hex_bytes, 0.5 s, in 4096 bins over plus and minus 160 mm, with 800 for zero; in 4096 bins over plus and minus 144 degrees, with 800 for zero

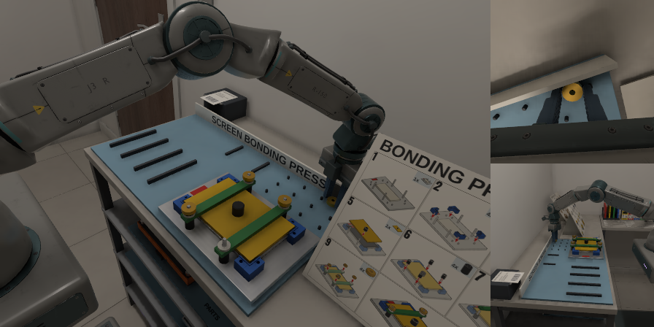R 251 471 545, 0 100 0, 48 0 -88, 30. Base. Camera 1323, 4 58 82, 100 -7 0

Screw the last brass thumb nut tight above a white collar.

8027FF70F800800800CC5800800800
